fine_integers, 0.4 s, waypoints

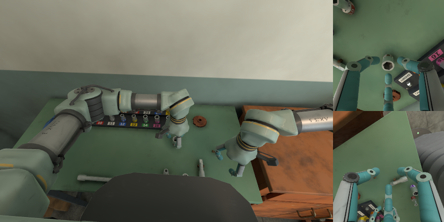R 324 -216 97, 0 0 -100, -55 84 0, 46, tips 0 -31 146, 27 15 146, -27 16 146. L 436 -18 46, 0 0 -100, 31 95 0, 46, tips 0 31 147, 27 -15 147, -27 -16 146. Base. Camera 103 3 645, 63 4 -77, 6 -100 0
32360,-21553,9670,-9007,30054,29,4628,0,-3112,14637,2732,1529,14641,-2672,1570,14647,43639,-1822,4610,-5003,-31001,-4,4630,0,3134,14657,2673,-1533,14679,-2709,-1567,14635,0,0,0

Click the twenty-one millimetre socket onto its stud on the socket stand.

32364,-21550,9676,-9008,30054,24,4646,0,-3067,14579,2831,1578,14651,-2696,1595,14656,43692,-1877,3493,-6416,-30731,-9,4648,0,3141,14654,2703,-1538,14684,-2643,-1507,14631,-1,2,-3
